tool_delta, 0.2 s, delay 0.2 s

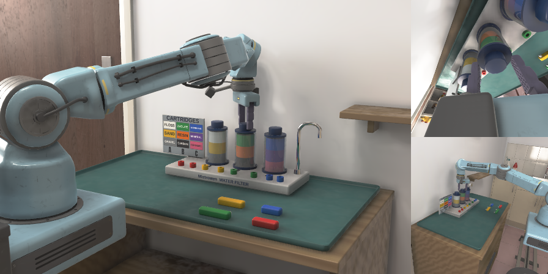R 104 284 1474, 0 100 0, 29 0 -96, 52. Base. Camera 445, 0 22 98, 100 0 0

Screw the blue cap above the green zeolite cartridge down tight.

R480507499501500402500 B500500500
